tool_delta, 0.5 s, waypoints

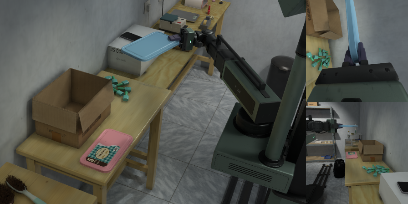R 155 834 1731, -95 0 -32, 0 -100 0, 11. Camera 1238, 5 57 82, 100 -8 0

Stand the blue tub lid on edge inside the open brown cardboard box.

R433474661516518487489
